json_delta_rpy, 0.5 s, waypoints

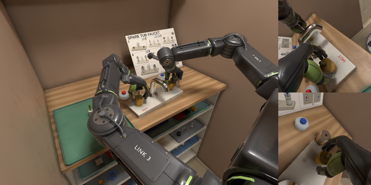R 514 -270 64, 0 0 -100, 7 -100 0, 51, tips 15 13 124, 24 80 125, 6 80 125, -10 41 66, -22 39 60. L 538 -42 68, -1 0 -100, 34 94 -1, 51, tips 15 -14 124, 24 -79 125, 6 -80 125, -10 -41 66, -21 -39 59. Base. Camera 111 354 505, 60 -56 -57, -69 -72 -1

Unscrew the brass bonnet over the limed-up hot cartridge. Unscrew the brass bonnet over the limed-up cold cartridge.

{"right": {"position": {"x": 0.3, "y": 0.0, "z": 0.6}, "rotation": {"roll": 0.1, "pitch": 0.2, "yaw": 24.6}, "grip": 0.22, "thumb": {"thumb_x": 1.0, "thumb_y": 23.9, "thumb_z": -4.0}, "index": {"index_x": -1.2, "index_y": -14.3, "index_z": -2.0}, "middle": {"middle_x": 0.0, "middle_y": -14.5, "middle_z": -3.0}, "ring": {"ring_x": 0.0, "ring_y": 0.0, "ring_z": -3.0}, "little": {"little_x": 1.0, "little_y": 0.0, "little_z": -2.0}}, "left": {"position": {"x": -0.6, "y": 0.3, "z": -0.2}, "rotation": {"roll": 0.6, "pitch": -0.1, "yaw": 24.6}, "grip": 0.23, "thumb": {"thumb_x": 1.6, "thumb_y": -19.8, "thumb_z": -2.9}, "index": {"index_x": -0.5, "index_y": 11.6, "index_z": -0.9}, "middle": {"middle_x": 0.0, "middle_y": 10.0, "middle_z": -1.0}, "ring": {"ring_x": 0.0, "ring_y": 0.0, "ring_z": -3.0}, "little": {"little_x": 0.5, "little_y": 0.0, "little_z": -2.5}}, "base": {"forward": 0.0, "left": 0.1, "turn_left": 0.0}}
